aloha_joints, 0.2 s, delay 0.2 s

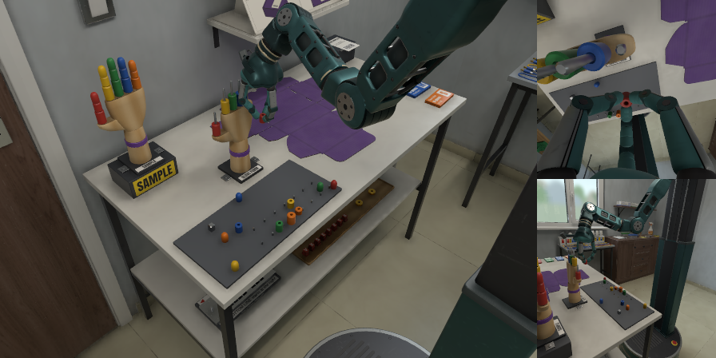R joints 13 24 86 35 -89 124, 546 -42 211, 0 0 -100, -65 -76 0, 12, tips 0 -14 151, 12 7 152, -13 8 152. Torso joints 805. Base. Camera -147 542 790, 57 -49 -66, -66 -75 -1
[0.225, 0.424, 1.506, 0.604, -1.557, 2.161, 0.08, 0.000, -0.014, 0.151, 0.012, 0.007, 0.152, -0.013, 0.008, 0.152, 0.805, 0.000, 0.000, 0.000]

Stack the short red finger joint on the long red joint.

[0.056, 0.564, 1.496, 0.664, -1.741, 2.141, 0.00, 0.000, -0.004, 0.146, -0.003, -0.001, 0.143, 0.002, -0.001, 0.143, 0.805, 0.000, 0.000, 0.000]
